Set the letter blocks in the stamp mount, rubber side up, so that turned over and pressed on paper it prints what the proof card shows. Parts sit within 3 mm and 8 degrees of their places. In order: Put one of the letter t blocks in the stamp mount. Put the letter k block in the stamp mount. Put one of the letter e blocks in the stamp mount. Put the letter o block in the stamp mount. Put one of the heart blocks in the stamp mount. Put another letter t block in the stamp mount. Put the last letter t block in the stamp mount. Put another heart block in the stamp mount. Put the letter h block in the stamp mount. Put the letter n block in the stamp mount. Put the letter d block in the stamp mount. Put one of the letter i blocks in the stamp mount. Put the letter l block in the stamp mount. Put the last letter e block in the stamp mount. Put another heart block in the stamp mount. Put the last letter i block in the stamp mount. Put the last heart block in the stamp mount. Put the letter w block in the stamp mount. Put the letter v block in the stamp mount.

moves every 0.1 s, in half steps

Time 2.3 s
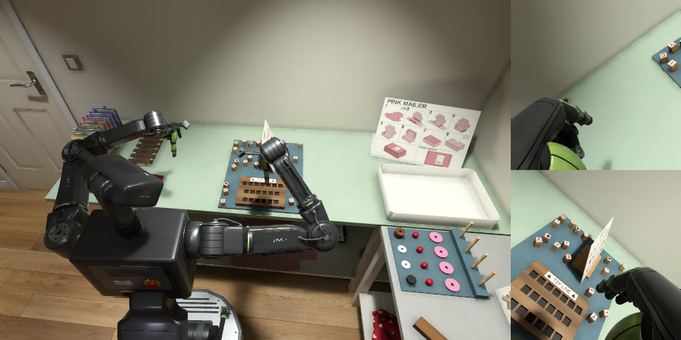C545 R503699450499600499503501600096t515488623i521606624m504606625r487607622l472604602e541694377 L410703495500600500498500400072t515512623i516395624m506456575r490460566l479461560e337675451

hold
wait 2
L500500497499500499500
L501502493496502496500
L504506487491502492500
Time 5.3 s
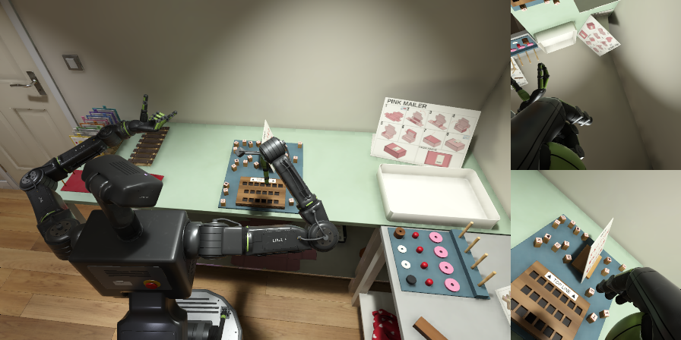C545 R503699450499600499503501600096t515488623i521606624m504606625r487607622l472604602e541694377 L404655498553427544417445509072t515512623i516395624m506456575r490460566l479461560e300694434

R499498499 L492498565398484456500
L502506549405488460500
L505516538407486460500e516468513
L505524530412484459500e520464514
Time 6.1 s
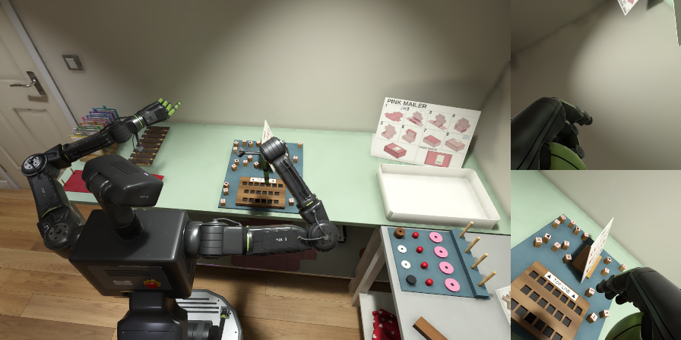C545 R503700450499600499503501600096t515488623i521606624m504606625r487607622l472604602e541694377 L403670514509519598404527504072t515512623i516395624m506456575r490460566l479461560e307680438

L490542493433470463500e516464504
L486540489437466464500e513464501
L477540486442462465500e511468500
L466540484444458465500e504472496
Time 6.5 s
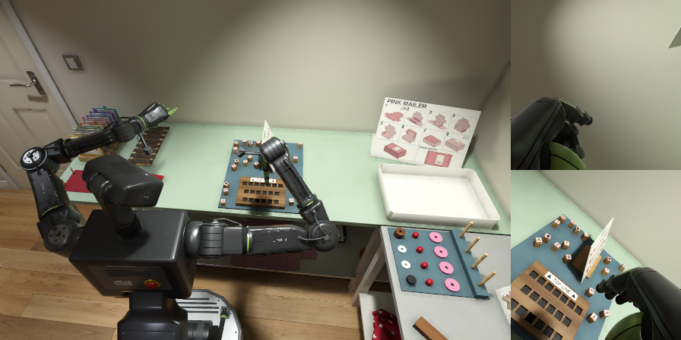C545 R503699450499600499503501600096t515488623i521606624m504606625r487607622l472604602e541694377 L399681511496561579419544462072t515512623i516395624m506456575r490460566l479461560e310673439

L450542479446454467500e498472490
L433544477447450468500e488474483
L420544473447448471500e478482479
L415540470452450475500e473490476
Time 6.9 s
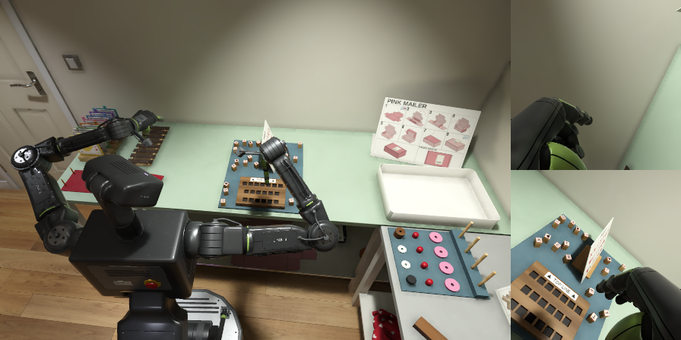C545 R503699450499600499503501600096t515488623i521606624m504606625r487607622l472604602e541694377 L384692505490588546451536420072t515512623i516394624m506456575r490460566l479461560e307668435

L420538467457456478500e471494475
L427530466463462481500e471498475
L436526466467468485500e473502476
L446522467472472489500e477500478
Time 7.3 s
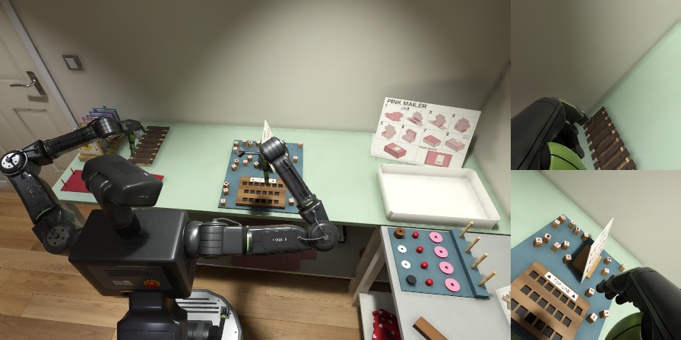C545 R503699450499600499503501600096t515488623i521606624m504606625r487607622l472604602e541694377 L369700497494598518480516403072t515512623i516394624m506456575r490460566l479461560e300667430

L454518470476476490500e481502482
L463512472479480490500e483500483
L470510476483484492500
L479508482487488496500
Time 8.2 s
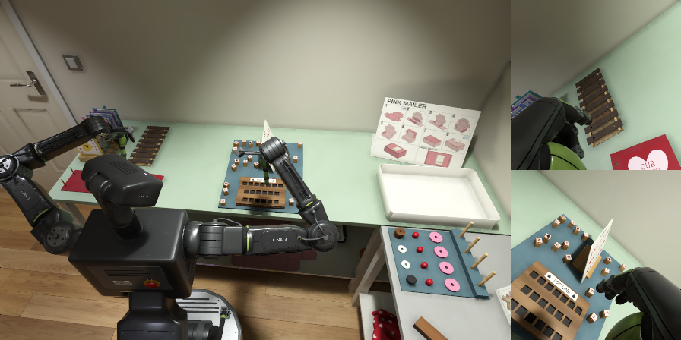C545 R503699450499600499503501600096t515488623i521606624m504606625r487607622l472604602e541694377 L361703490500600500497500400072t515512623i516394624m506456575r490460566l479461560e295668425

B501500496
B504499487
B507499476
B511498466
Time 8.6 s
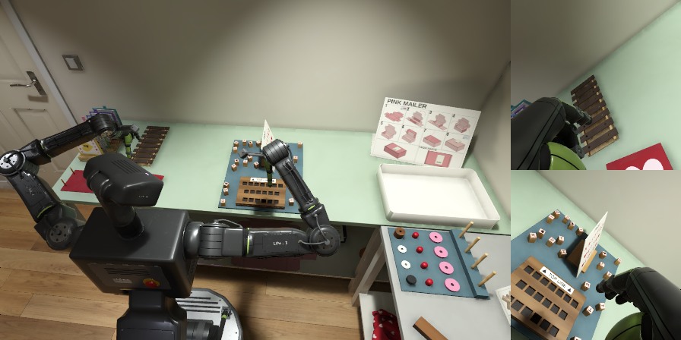C545 R508699447499600499508501600096t515488623i521606624m504606625r487607622l472604602e542694374 L368703493500600500492500400072t515512623i516394624m506456575r490460566l479461560e298668431

B514497457
B516496448
B518496440
B520496434
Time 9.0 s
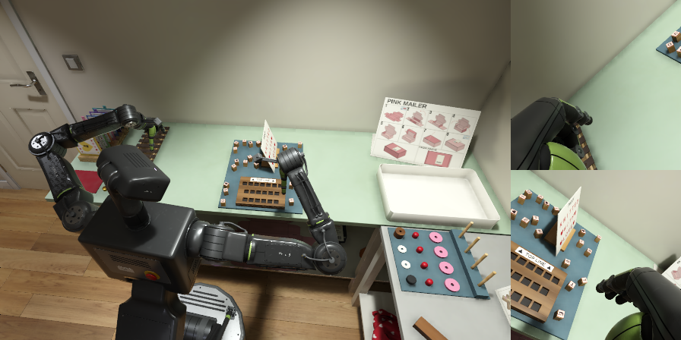C545 R522699436499600499524501597096t515488623i521606624m504606625r487607622l472604602e544694360 L392703506500600500476500403072t515512623i516394624m506456575r490460566l479461560e312668454

B522495428
B523495425
B523495422
B523494422
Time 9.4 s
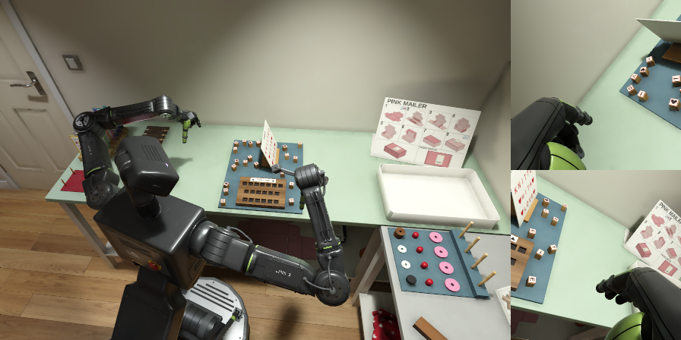C545 R539699418499600499546501589096t515488623i521606624m504606625r487607622l472604602e543695339 L429704515500600500454500411072t515512623i516394624m506456575r490460566l479461560e338668483

B524494422
B523495424
B521495428
B520495433
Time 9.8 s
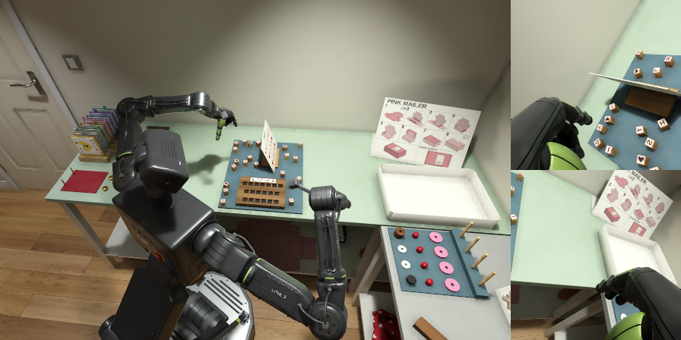C545 R552699396499600500565501576096t515488623i521606624m504606625r487607622l472604602e536695318 L466704516500600500435500424072t515512623i516394624m506456575r490460566l479461560e370668505

B519496439
B516497447
B514497455
B511498464
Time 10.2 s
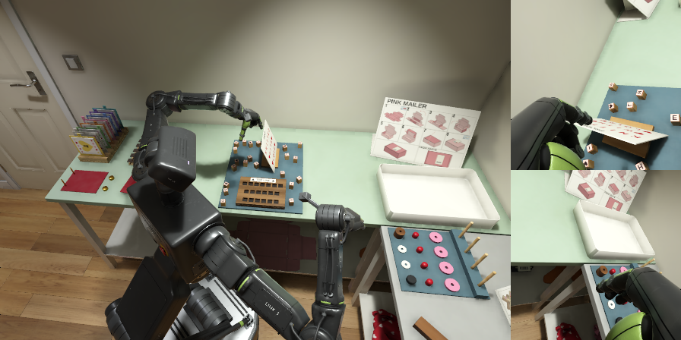C545 R557699380499600500576501565096t515488623i521606624m504606625r487607622l472604602e529695304 L491703512500600500424500435072t515512623i516394624m506456575r490460566l479461560e397668516

B508499474
B504499485
hold
hold
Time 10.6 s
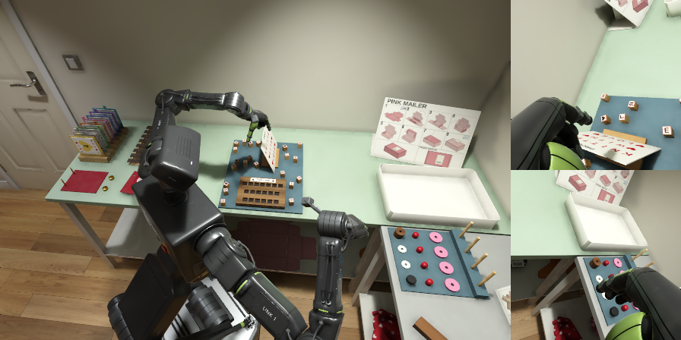C545 R558699376499600500579501562096t515488623i521606624m504606625r487607622l472604602e526695300 L497703510500600500422500438072t515512623i516394624m506456575r490460566l479461560e405668519

hold
hold
hold
hold
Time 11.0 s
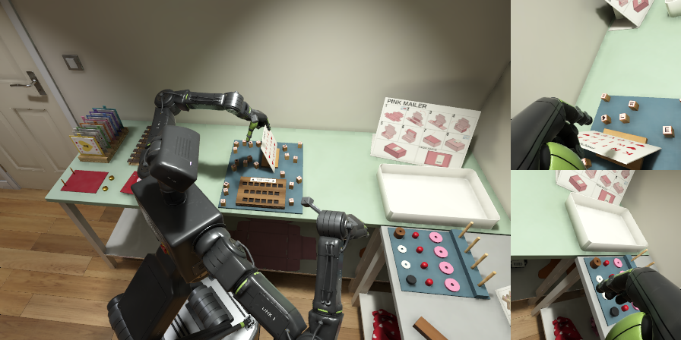C545 R558699376499600500578501562096t515488623i521606624m504606625r487607622l472604602e526694300 L497703510500600500422500438072t515512623i516394624m506456575r490460566l479461560e405668519

hold
hold
L480514503t500492502i500507502
L463534509t500488501i500511501
L446560515t500489501i500512501
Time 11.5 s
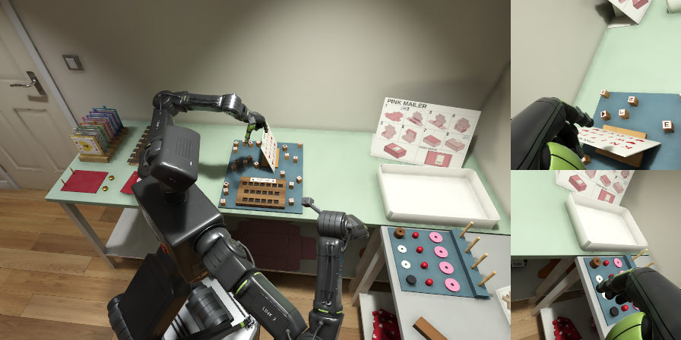C545 R558699376499600500578501562096t515488623i521606624m504606625r487607622l472604602e526694300 L493707511500600500422500438062t515506625i516401626m506456575r490460566l479461560e401670519

L435582518t500489500i500512500
L431596519t500489500i500512500
L430602518500498500500t500488500i500512500
L431602517t500489500i500512500
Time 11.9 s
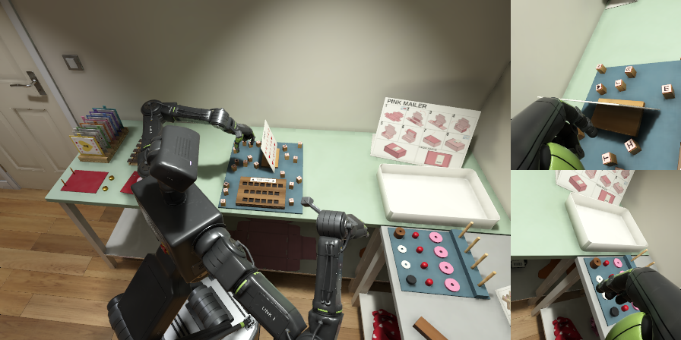C545 R557699376499600500578501562096t515488623i521606624m504606625r487607622l472604602e526694300 L479728515500600500422500437040t515492625i516417625m506456575r490460566l479461560e385682519

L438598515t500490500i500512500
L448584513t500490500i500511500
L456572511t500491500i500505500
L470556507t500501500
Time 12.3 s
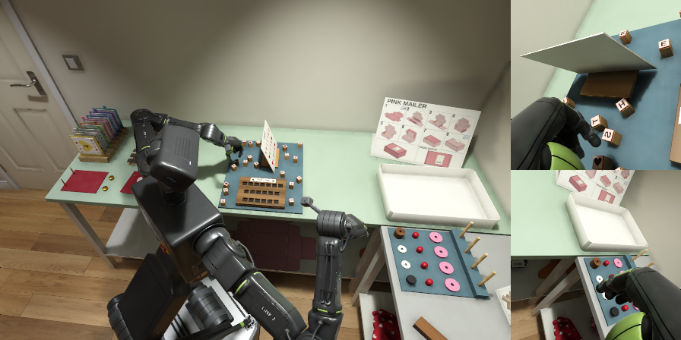C545 R557699376499600500578501562096t515488623i521606624m504606625r487607622l472604602e526694300 L467747518500600500422500437022t515480625i516429626m506456575r490460566l479461560e373689516

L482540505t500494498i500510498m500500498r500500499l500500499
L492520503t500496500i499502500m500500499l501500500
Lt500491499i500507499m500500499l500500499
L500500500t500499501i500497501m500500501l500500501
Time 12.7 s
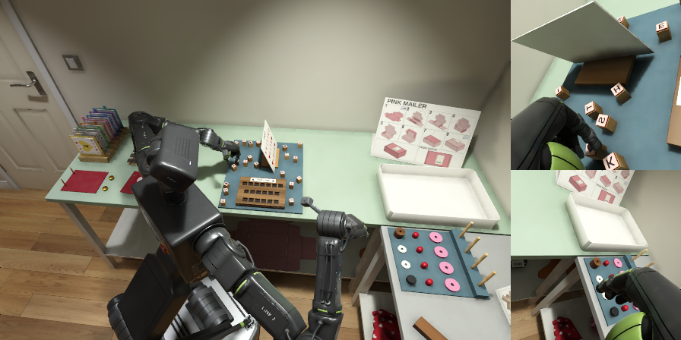C545 R557699376499600500578501562096t515488623i521606624m504606625r487607622l472604602e526694300 L465753518500600501422500437015t515475624i515434625m506456573r490460566l479461559e371691515

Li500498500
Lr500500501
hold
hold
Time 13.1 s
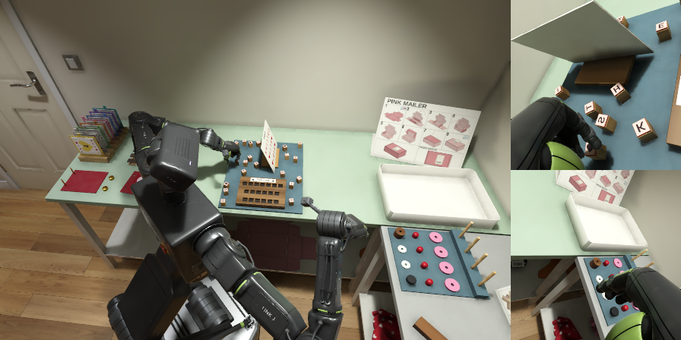C545 R557699376499600500578501562096t515488623i521606624m504606625r487607622l472604602e526694300 L465753518500600501422500437016t515475625i516432625m506456574r490460566l478461560e371691515

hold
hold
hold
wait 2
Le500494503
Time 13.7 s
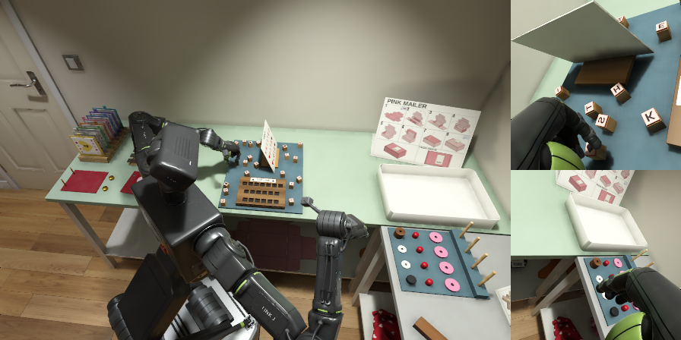C545 R557699376499600500579501562096t515488623i521606624m504606625r487607622l472604602e526694300 L465753518500600500422500437016t515475625i516432625m506456574r490460566l478461560e371691515

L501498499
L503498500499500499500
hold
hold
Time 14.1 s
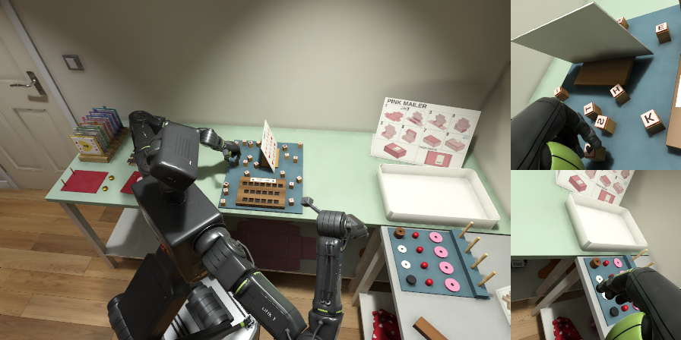C545 R557699376499600500578501562096t515488623i521606624m504606625r487607622l472604602e527695300 L465753518500600500422500437016t515475625i516432625m506456574r490460566l478461560e371690515

hold
L511488511500504500500
L529478525500510500500
L549480542501516501500
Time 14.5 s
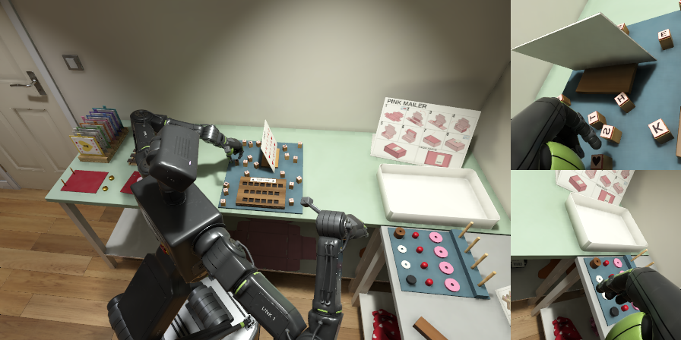C545 R557699376499600500578501562096t515488623i521606624m504606625r487607622l472604602e527695300 L469750522500600500419500441016t515475625i516432625m506456574r490460566l478461560e373689516

L562490551501522501500
L562500551500522500500e553490515
L552508545500518500500e548490513
L537512533501512499500
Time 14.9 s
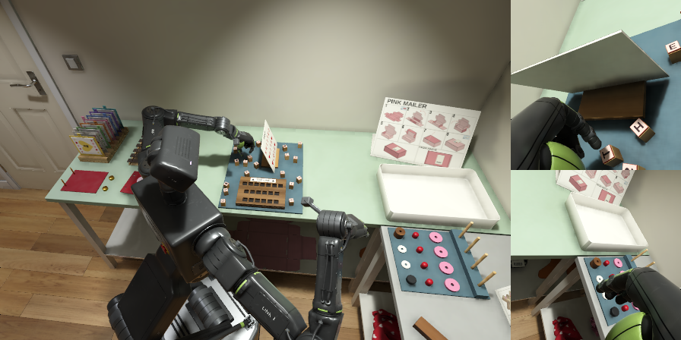C545 R558699376499600500578501562096t515488623i521606624m504606625r487607622l472604602e526694300 L482751532499600500411499454016t515475625i516432625m506456574r490460566l478461560e384687520

L523514522501508499500
L510510510
L501502501500502500500
hold
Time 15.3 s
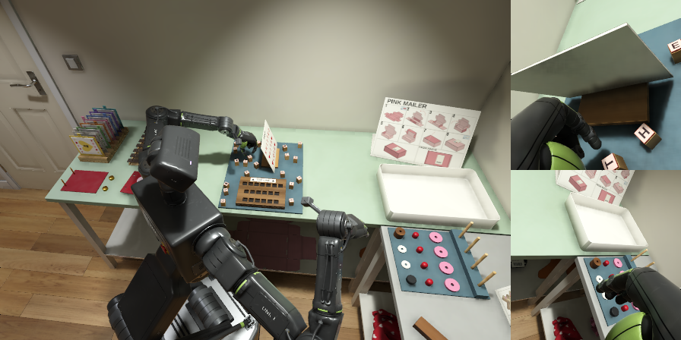C545 R558699376499600500578501562096t515488623i521606624m504606625r487607622l472604602e526694300 L484753534499600500410499457016t515475625i516432625m506456574r490460566l478461560e388688520

hold
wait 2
L499504501499498499500
L497512503
L496520501
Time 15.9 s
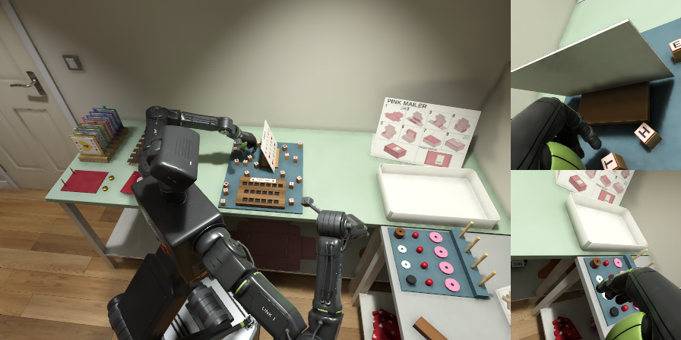C545 R558699376499600500578501562096t515488623i521606624m504606625r487607622l472604602e526694300 L484754535500600500410500456016t515475625i516432625m506456574r490460566l478461560e388689520

L497524500
L499524499
L499518499
L499510499
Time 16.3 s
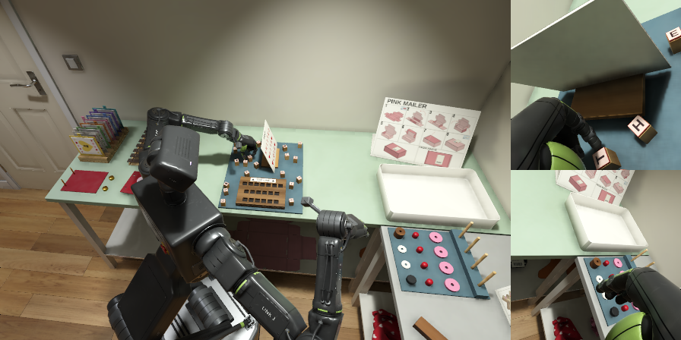C545 R558699376499600500578501562096t515488623i521606624m504606625r487607622l472604602e526694300 L484759535500600499410500456016t515475625i516432625m506456574r490460566l478461560e389690521

hold
hold
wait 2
Lt500493499i500503500
hold
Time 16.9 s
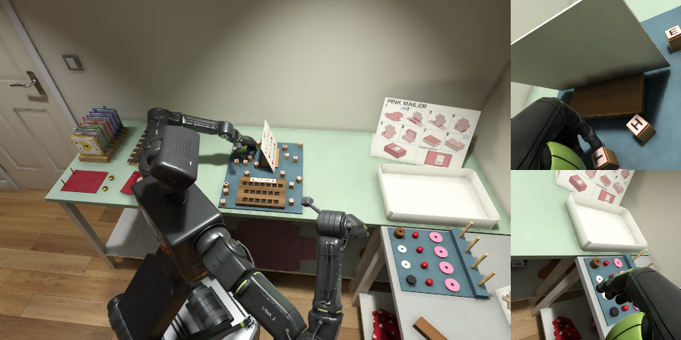C545 R558699376499600500578501562096t515488623i521606624m504606625r487607622l472604602e526694300 L484760535500600499410500456015t515474625i516432625m506456574r490460566l478461560e389690521

Lt500494500i500504500
Lt500497500i500504500
Lt500497500i500504500
Lt500496500i500504500
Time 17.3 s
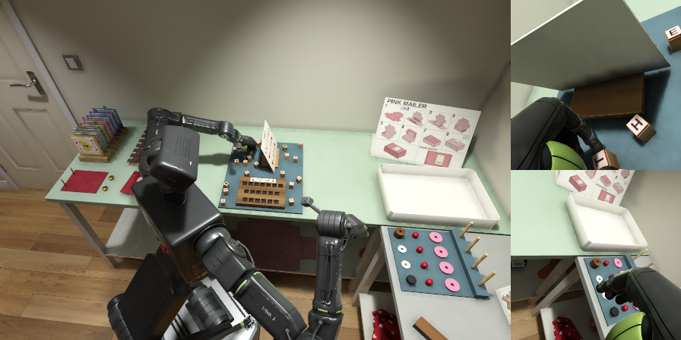C545 R558699376499600500578501562096t515488623i521606624m504606625r487607622l472604602e526694300 L484760535500600500410500456007t515468624i516436625m506456574r490460566l478461560e389690521

Lt500499500i500501500
Lt500495498i500506498m500500499r500500499l501500499
Lt501490496i502511496m500500497r500500497l501500497
Lt501486495i502513495
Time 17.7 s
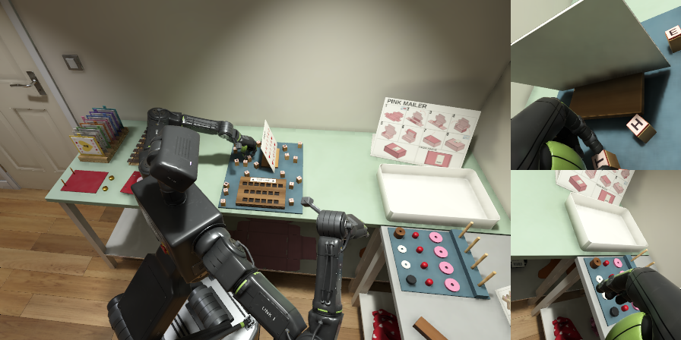C545 R558699376499600500578501562096t515488623i521606624m504606625r487607622l472604602e526694300 L484760535500600500410500456005t515467624i516438625m506456572r490460565l479461558e389690521

Li502512496m500500497r500500497l501500497
Lm500500497r500500497l501499497
L500494500m500500497r500500497
L500474500m500500497r500500497l500500498
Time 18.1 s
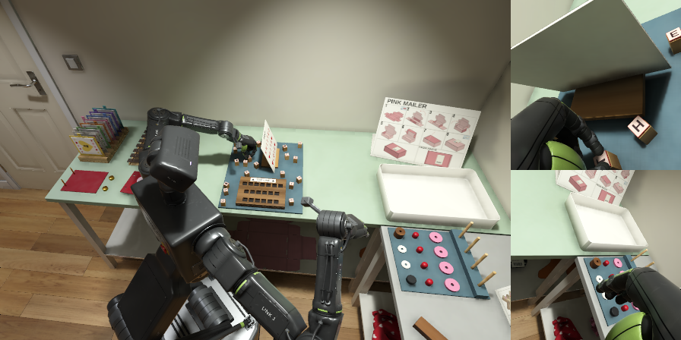C545 R557699376499600500578501562096t515488623i521606624m504606625r487607622l472604602e526694300 L484758535500600500410500456000t515461622i516443623m506456569r490460561l479460555e389690521

L494456494t501492498i501508498m500500497r500500497l500500498
L477450472500508500500i500503499m500500497l500500498
L458458443499518501500t501496499i501504499m500500497r500499498l500499498
L459474436497520503500t499504503i499496503m500500508r500499507l500501506
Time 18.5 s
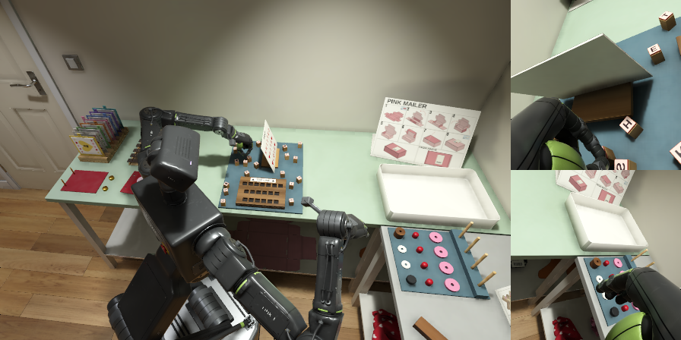C545 R558699376499600500578501562096t515488623i521606624m504606625r487607622l472604602e526694300 L478749527499600499407499463000t516458622i517447623m507456565r490460558l479460553e382688519

L480490464t499503503l500501507
L496498490t499502502i499498502
Lt500497501i500503501
Lt500499500i500502500
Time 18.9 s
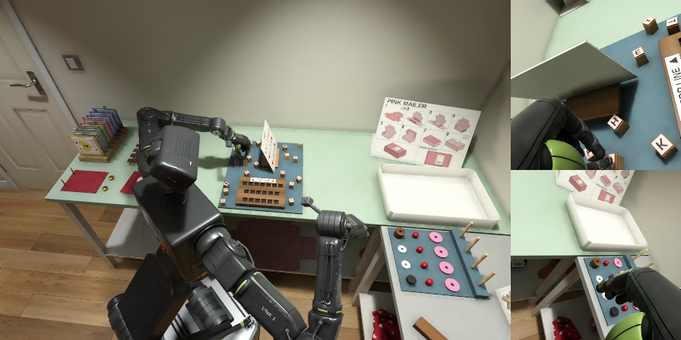C545 R557699376499600500578501562096t515488623i521606624m504606625r487607622l472604602e526694300 L477749524499600498406498466000t515461624i516443626m507456574r490459566l478461560e379688518

L504496510500498500500t500515500i499488499
L513494524i499486500
L520502536501496499500t500513500i499488500
L522514541503494497500
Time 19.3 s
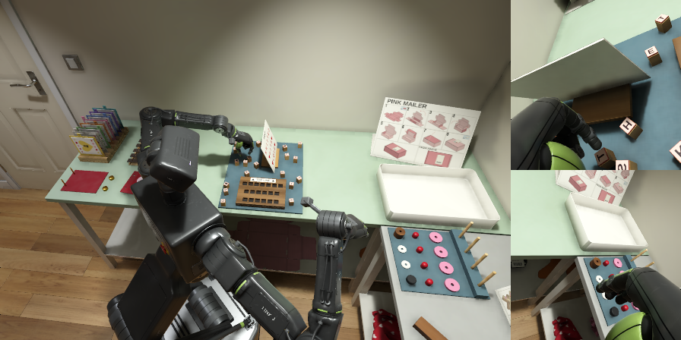C545 R557699376499600500578501562096t515488623i521606624m504606625r487607622l472604602e526694300 L480749528499600499407498464015t515474624i515432626m507456575r490459566l478461560e382688519

L520522534503494497500
L513522524
L506514511
L500504503
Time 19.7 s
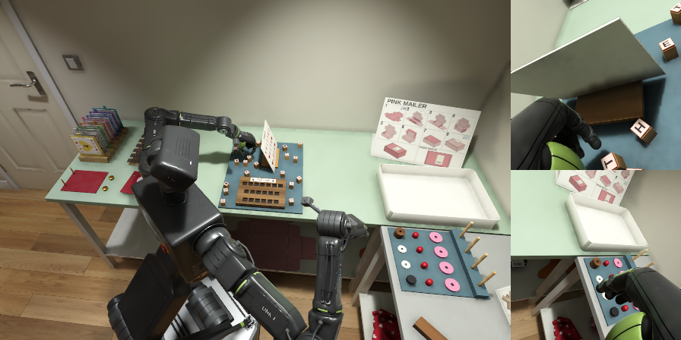C545 R558699376499600500578501562096t515488623i521606624m504606625r487607622l472604602e526694300 L483753534500600500408500462017t515475625i515431626m507456575r490459566l478461560e386689520

hold
hold
L500504503
L500512506
L500522506
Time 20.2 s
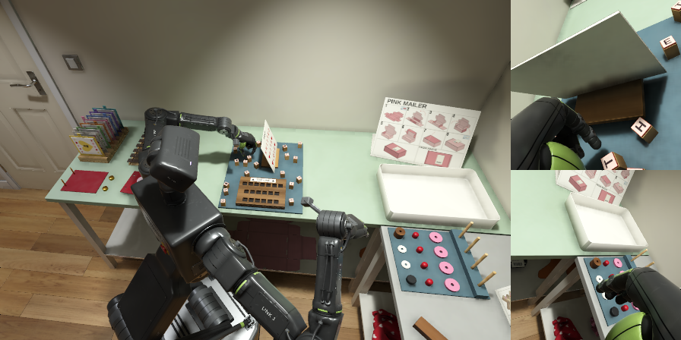C545 R557699376499600500578501562096t515488623i521606624m504606625r487607622l472604602e526694300 L483755535500600500408500462017t515475625i515431626m507456575r490459566l478461560e387690520

L500526503
L499526501
L497520500
L499510499
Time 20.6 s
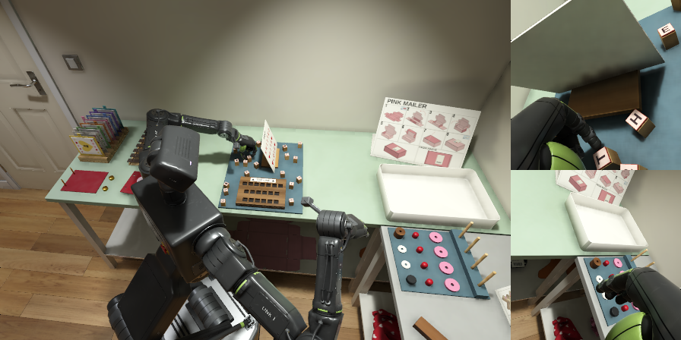C545 R558699376499600500578501562096t515488623i521606624m504606625r487607622l472604602e526694300 L483760535500600500408500462017t515475625i515431626m507456575r490459566l478461560e388692520

hold
L499498499
hold
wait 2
Lt500494500i500506500
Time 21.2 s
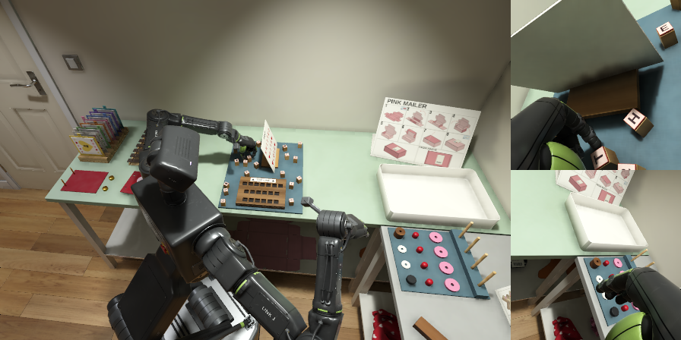C545 R558699376499600500578501562096t515488623i521606624m504606625r487607622l472604602e526694300 L483761535500600500408500462017t515475625i515431626m507456575r490459566l478461560e388692520

hold
Lt500494500i500506500
Lt500495500i501507500
Lt500499500i500502500
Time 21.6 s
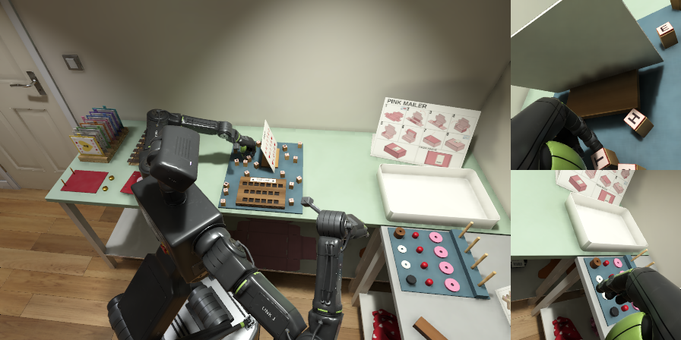C545 R558699376499600500578501562096t515488623i521606624m504606625r487607622l472604602e526694300 L483761535500600500408500462008t515470625i515437626m507456574r490459566l478461560e388692520

Lt500495498i501507498m500501499r500500499l500500499
Lt501489496i502512495m500500497r500500497l501500497
Lt501485495i502515495
Li502513495m500500497r500500497l501499497
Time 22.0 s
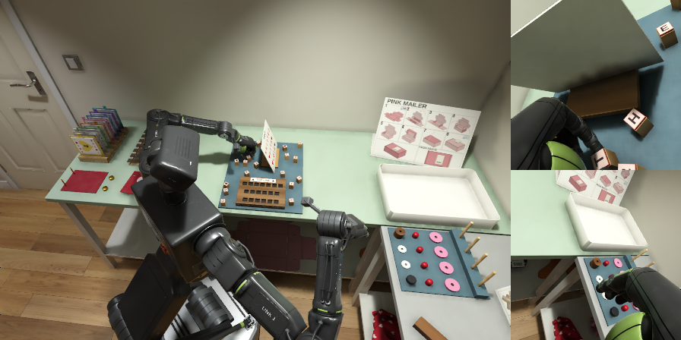C545 R558699376499600500578501562096t515488623i521606624m504606625r487607622l472604602e526694300 L483761535500600500408500462007t515469624i515439625m507456572r490459563l479461557e388692520

Lt501485496m500500497r500500497l501499497
L499486499m500500497
L499464499m500500497r500500497l500500498
L493442490500502500500t502486496i502514496m500500497r500500497l500500498
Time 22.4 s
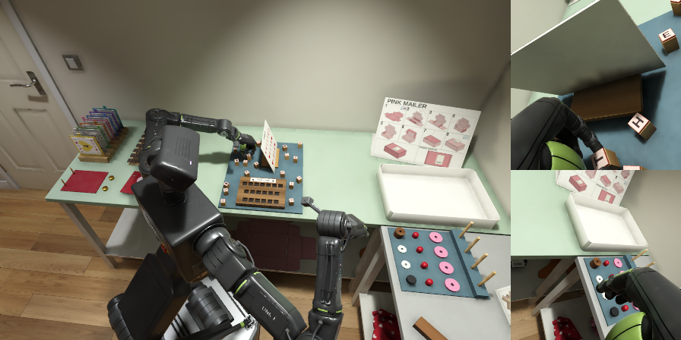C545 R558699376499600500578501562096t515488623i521606624m504606625r487607622l472604602e526694300 L483756535500600500408500462006t515468624i515439625m507456568r490459560l479460554e387691520

L478428473500506503500e472474492
L464432448497514503500m500500497r500499497l500499498
L454448421497522503500
L460462403494528503500m500500497
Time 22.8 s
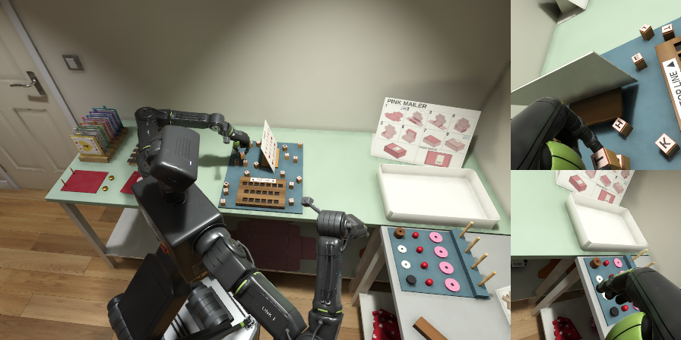C545 R557699376499600500578501562096t515488623i521606624m504606625r487607622l472604602e526694300 L475743522498600499404498474006t515468624i515439626m507456565r491459557l479459552e378687518

L480472394493532504500m500500497r499499499l500499499
L511478394493534504500
L545482402492534503500e564482517
L568494418492532503500
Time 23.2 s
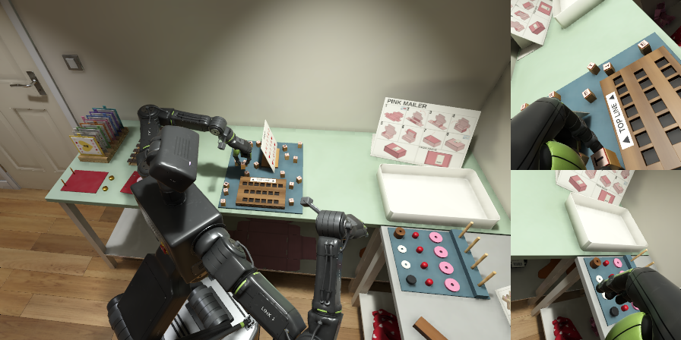C545 R557699376499600500578501562096t515488623i521606624m504606625r487607622l472604602e526694300 L480739499495600495400495499006t515468624i515439626m507456563r490458556l478458551e382685519

L577512435493526504500
L564534454496518504500
L542552474497510503500
L521556490499506501500
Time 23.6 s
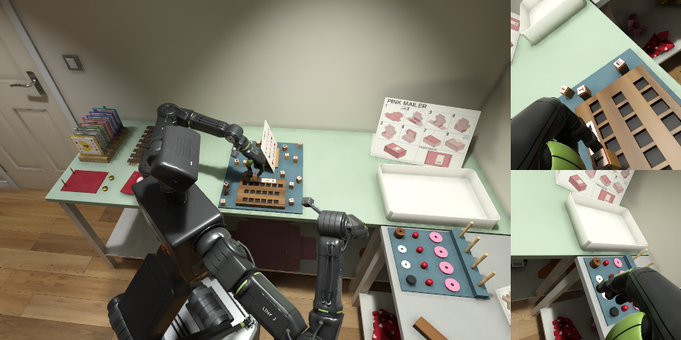C545 R558699376499600500578501562096t515488623i521606624m504606625r487607622l472604602e526694300 L492747491490599493401491511006t515468624i515439626m507456563r490458556l478458551e401686522

L507546496
L501530499
hold
hold
